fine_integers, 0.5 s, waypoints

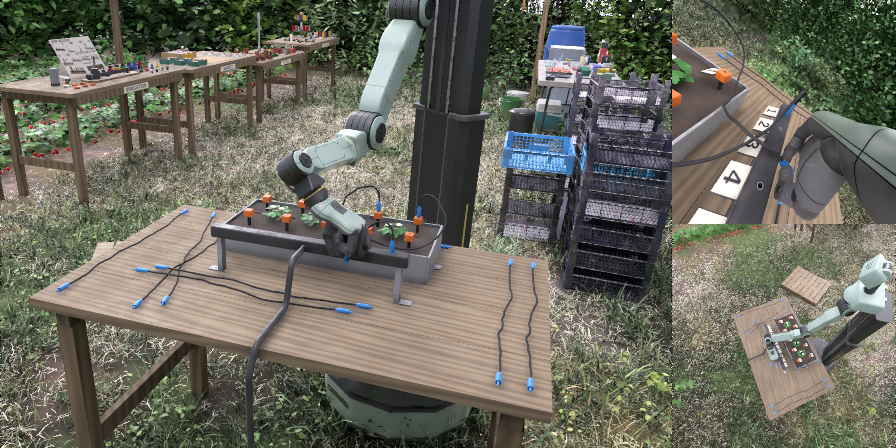R 515 353 874, -3 4 -100, -58 82 5, 0, tips 20 44 127, 25 67 131, 8 54 76, -13 51 68. Base. Camera 1267 1435 1507, -51 -77 -38, -84 54 3
51513,35308,87396,9462,-29759,-774,0,1985,4368,12691,2505,6670,13088,846,5416,7625,-1343,5125,6791,0,0,0

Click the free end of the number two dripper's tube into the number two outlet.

52154,35825,89448,9467,-29773,-797,0,2529,6626,11475,2989,4274,11501,848,5432,7596,-1344,5125,6759,6,0,-1
